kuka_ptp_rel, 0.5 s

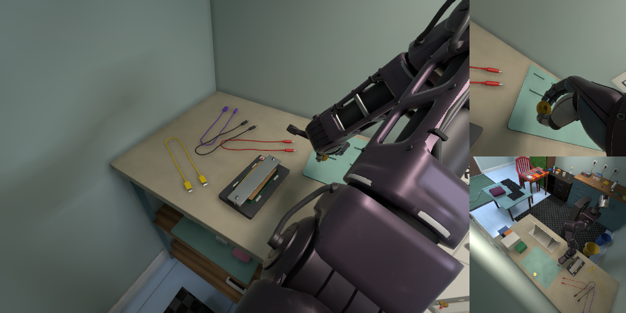R joints 17 131 -74 129 40 -54 148, 164 -572 941, 5 -16 -99, -16 -98 15, 21, tips 13 23 104, 20 56 105, 5 57 105, -9 35 47, -18 35 43. Torso joints 637. Base. Head -53 44. Camera 99 -67 1364, 43 -57 -70, -80 -60 0

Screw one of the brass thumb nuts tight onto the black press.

PTP_REL {A1 -7.68, A2 -0.92, A3 12.65, A4 -2.38, A5 -4.08, A6 14.49, A7 -18.23}
GRIP(5.7)
